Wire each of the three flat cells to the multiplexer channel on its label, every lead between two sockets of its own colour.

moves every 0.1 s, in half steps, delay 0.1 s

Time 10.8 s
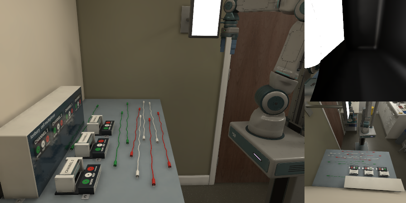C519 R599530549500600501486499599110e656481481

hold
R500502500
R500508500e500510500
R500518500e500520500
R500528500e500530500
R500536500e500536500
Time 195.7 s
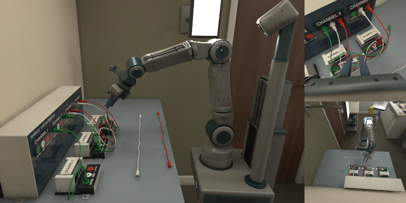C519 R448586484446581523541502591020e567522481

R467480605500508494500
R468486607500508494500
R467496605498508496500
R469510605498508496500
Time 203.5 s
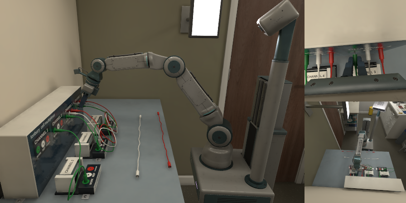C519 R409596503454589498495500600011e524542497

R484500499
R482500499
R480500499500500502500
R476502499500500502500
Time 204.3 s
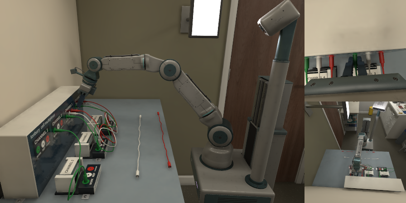C519 R406595503457590498495500600011e519546497

hold
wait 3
R500504500
hold
hold
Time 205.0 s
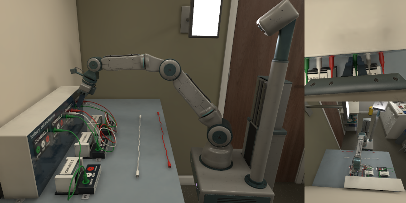C519 R406595503456590498495500600011e519545497

R500500500
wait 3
R500500500500500500510
hold
hold
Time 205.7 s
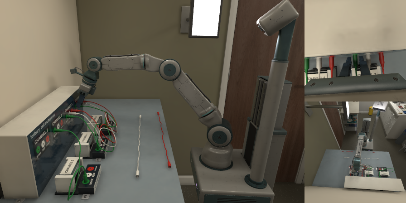C519 R406595503457590498495500600021e519545497

hold
R504494500
R516482501500498500500
R536468499500492500500
R562464490500482500500
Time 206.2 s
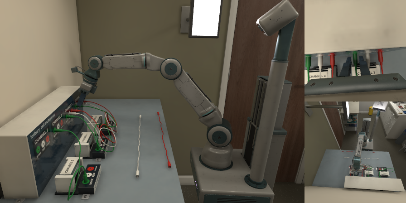C519 R408593503457590497494500600021e521544497

R581468481500474500500
R595482473500468500500
R601498467500464500500
R603510465498462500500
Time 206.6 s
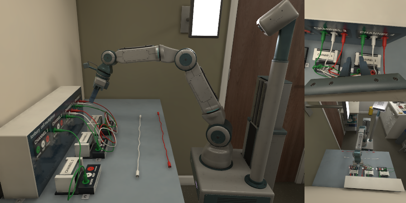C519 R423588500457590490477500597021e536533498

R603514463498462500500
R601518459500462500500
R599522455500462500500
R596524451498462498500
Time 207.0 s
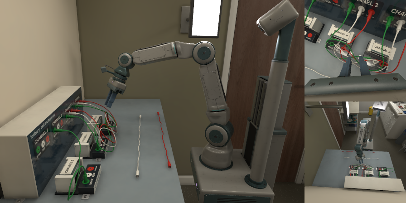C519 R448591490461589477448499585021e555525494

R594526447498462498500
R590526441500462500500
R588528437500462500500
R584530435498462500500
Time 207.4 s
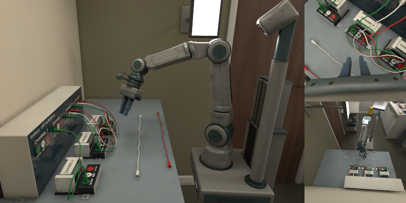C519 R468596478469589467426499567021e569522486

R582532433498462500500
R584532435500462498500
R588530437500462498500
R590528441498462500500
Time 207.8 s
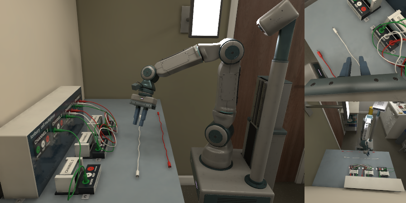C519 R484603465478589460412500547021e579521478

R592526443498462500500
R592526447498462500500e549506470
R590530451498462500500e545508474
R582538453500464498500e534506485
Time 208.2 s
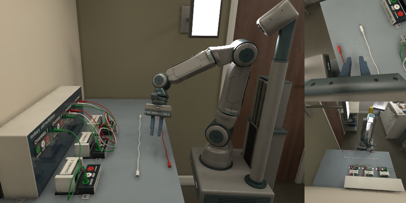C519 R506609451492588454402500517021e590522472

R567544458500468498500
R541548469500474500500
R519540481498482500500
R506520494
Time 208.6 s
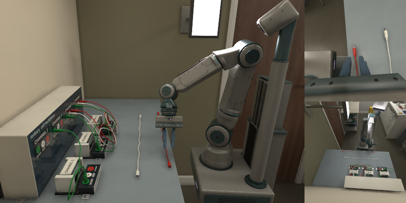C519 R518619443502588453400500495021e594523471

hold
R500500500
R498500500
R498506496
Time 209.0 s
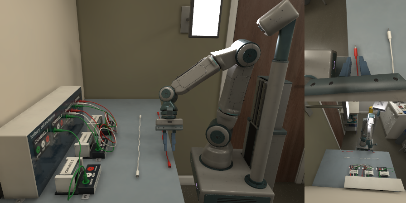C519 R518620443503588453400500494021e592522472

R502522486
R501538478
R501544478
R501540480
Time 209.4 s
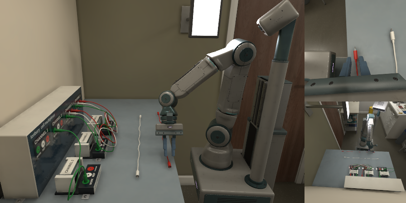C519 R518626439503588453400500494021e588522473

R502530486
R502522490502502500495
R500512494
R500506498500500500500
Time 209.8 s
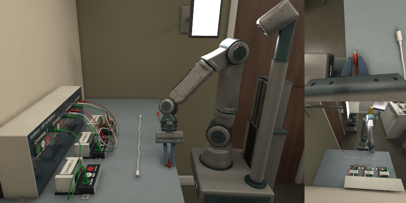C519 R519632436503588453400500494016e582521476

hold
hold
R500500500500500500484
hold
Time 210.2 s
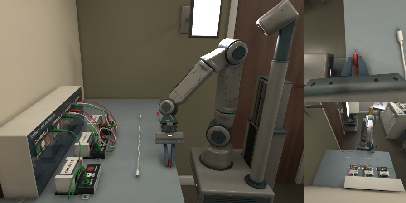C519 R519633436503588453400500494011e581521476

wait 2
R500498500
hold
R498496500
R496486500
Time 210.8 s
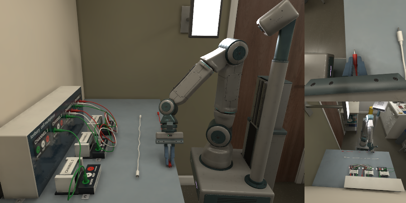C519 R519632436503588453400500494011e581521476

R492472502
R488458502
R486450500
R490462500
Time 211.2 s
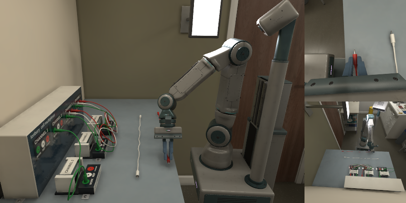C519 R517625437503588453400500494011e585522475

hold
hold
R500500500
hold
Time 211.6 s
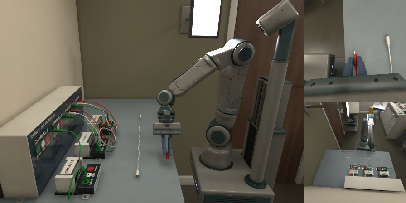C519 R516622437503588453400500494011e587522474

hold
R494486500500508500500
R486466502500518500500
R466458505500526500500
R444458508500532500500
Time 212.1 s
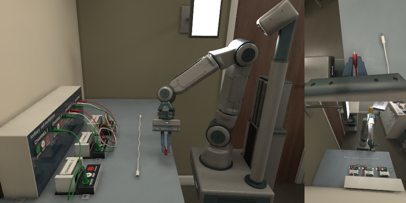C519 R514617437499588453400500503011e590522473

R424464511500536500500
R420468511500538500500
R420468513500540500500
R420466513500540502500
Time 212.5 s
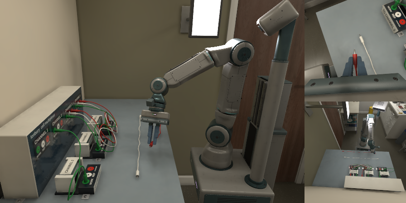C519 R498610439487588455404501530011e586522474

R420466513502538502500
R420464515502538500500
R422462515500538500500
R426460512500538500500
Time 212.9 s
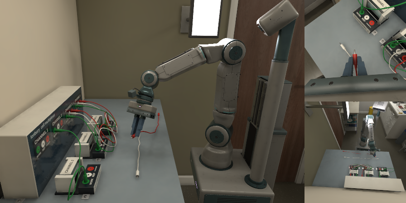C519 R481602442475589462417500556011e579521477

R426458512500540500500
R424458515500540500500
R424462515500540502500
R424464515500538502500
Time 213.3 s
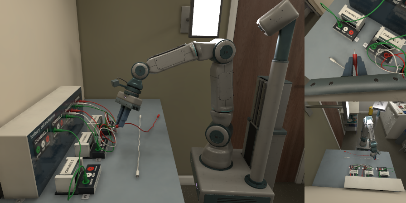C519 R464593445465589471436500577011e571522481

R422468513500538500500
R420472515500540500500e431516524
R419480517500540500500
R419486517500540500500
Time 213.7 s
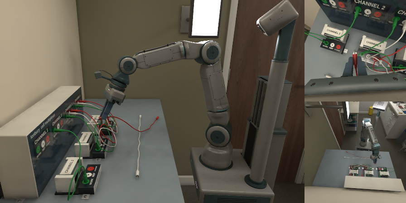C519 R447587449458589482461500592011e558524486

R416496515500538500500
R414506513500538502500
R414522511500532502500
R416540507500522500500
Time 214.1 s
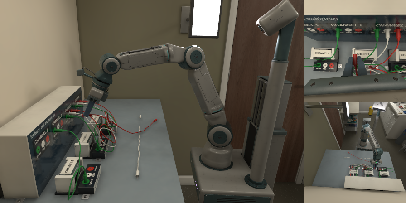C519 R429587452455589494488500599011e541530487

R430546504
R450542500500502502500
R476524499
R492510498
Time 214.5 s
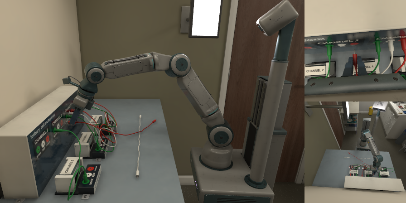C519 R416596452455589497495500600011e526539485

hold
hold
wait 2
R498498502500502500500
R494496502
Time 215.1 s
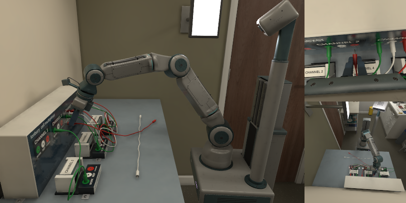C519 R416596452454589497495500600011e525539485

R490496502500502500500
R488498500
R488500498
R488500498
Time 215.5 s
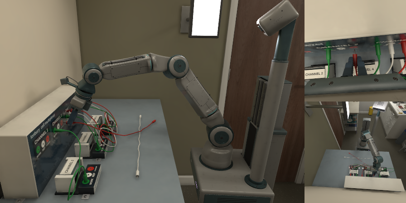C519 R414596453454589498496500600011e524540484

R490498498
R490500498
R486500500
R486500500
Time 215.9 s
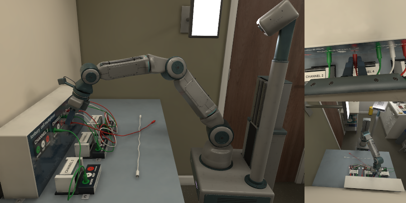C519 R412596452455589498496500600011e521542484

R484500501
R484502501
R482502501
R480502499500500502500
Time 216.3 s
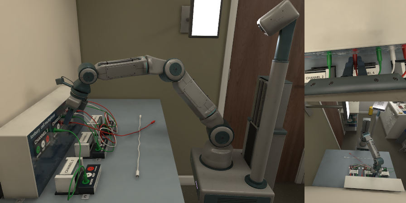C519 R410596452456590498496500600011e519544483

R480502499
R476502499
R496504500500500500500
hold
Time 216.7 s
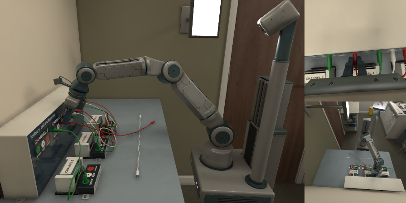C519 R409596452457590498496500600011e517546483

R498504500
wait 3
R498502500
hold
hold
R498504500500500500510
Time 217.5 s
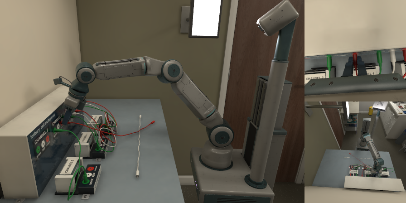C519 R409596452457590498496500600011e518545483

hold
R500502500
hold
R508490502
